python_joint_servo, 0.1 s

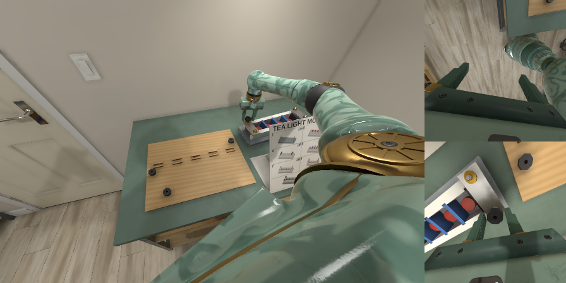R joints 65 64 -72 58 111 -92 -123, 465 -569 969, 0 0 -100, 59 81 0, 42. L joints 105 68 -84 127 148 -125 60, 344 290 1196, 0 0 -100, -70 -72 0, 110. Torso joints 432. Base. Head -37 49. Camera 100 -47 1466, 53 -40 -75, -60 -80 0
right.servo_j([1.141, 1.113, -1.260, 1.021, 1.941, -1.610, -2.150])
right.gripper.move(0.042)
left.servo_j([1.840, 1.194, -1.472, 2.215, 2.584, -2.186, 1.043])
left.gripper.move(0.110)
torso.move(0.432)
base.move(0.000, 0.000, 0.000)
head.move(-0.648, 0.849)

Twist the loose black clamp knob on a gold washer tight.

right.servo_j([1.110, 1.104, -1.207, 1.015, 1.923, -1.629, -2.609])
head.move(-0.647, 0.849)
